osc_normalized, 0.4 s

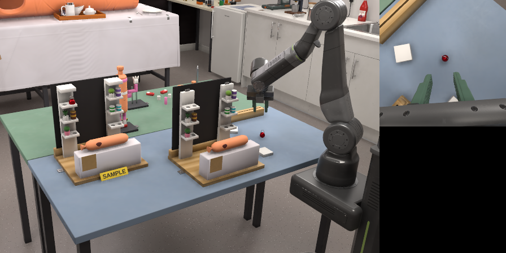R 481 18 923, 24 -34 -91, -71 -70 7, 38. Base. Camera -827 1280 1607, 76 -52 -40, -55 -83 3

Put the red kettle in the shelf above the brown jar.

[0.114, -0.241, -0.485, 0.094, -0.037, -0.170, 0.31, 0.000, 0.000, 0.000]
